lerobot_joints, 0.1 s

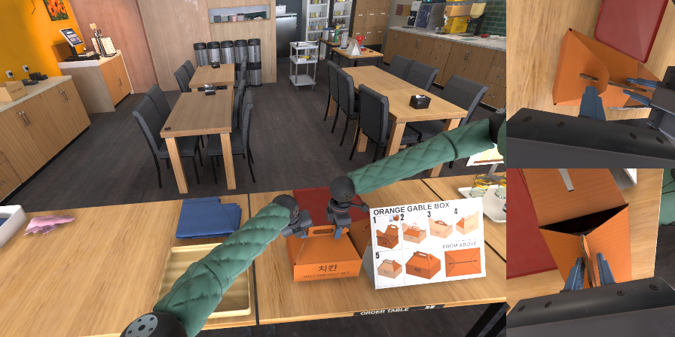R joints 74 87 -102 123 73 -67 0, 515 -528 158, 0 0 -100, -63 78 0, 24. L joints 75 -4 -98 84 84 -56 41, 604 -425 189, -13 -44 -89, -70 -60 39, 0. Torso joints 831. Base. Camera 327 205 930, 51 -66 -55, -81 -58 -6
{"right_j1.pos": 74.3, "right_j2.pos": 87.1, "right_j3.pos": -102.2, "right_j4.pos": 122.6, "right_j5.pos": 73.1, "right_j6.pos": -67.2, "right_j7.pos": 0.4, "right_grip.pos": 21, "left_j1.pos": 75.2, "left_j2.pos": -4.1, "left_j3.pos": -97.7, "left_j4.pos": 84.1, "left_j5.pos": 84.0, "left_j6.pos": -55.9, "left_j7.pos": 40.9, "left_grip.pos": 0, "t1.pos": 831.1, "forward.pos": 0.0, "left.pos": 0.0, "turn_left.pos": 0.0}

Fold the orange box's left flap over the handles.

{"right_j1.pos": 74.5, "right_j2.pos": 87.4, "right_j3.pos": -102.0, "right_j4.pos": 122.7, "right_j5.pos": 73.3, "right_j6.pos": -67.4, "right_j7.pos": 0.1, "right_grip.pos": 21, "left_j1.pos": 75.2, "left_j2.pos": -4.1, "left_j3.pos": -97.7, "left_j4.pos": 84.1, "left_j5.pos": 84.0, "left_j6.pos": -55.9, "left_j7.pos": 40.9, "left_grip.pos": 0, "t1.pos": 831.1, "forward.pos": 0.0, "left.pos": 0.1, "turn_left.pos": 0.0}
